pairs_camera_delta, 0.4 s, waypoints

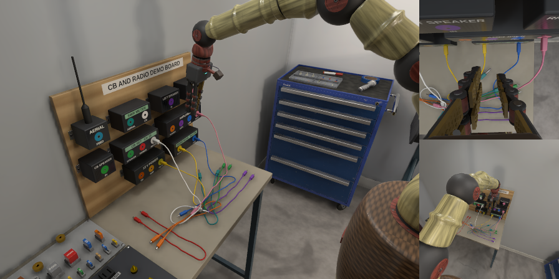R -60 -124 1049, -16 78 60, 55 -43 71, 23. Camera 743, 1 -86 -52

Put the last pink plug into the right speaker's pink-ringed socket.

position x=-12 y=+59 z=-126 rotation rx=+4.4 ry=-19.1 rz=-13.6
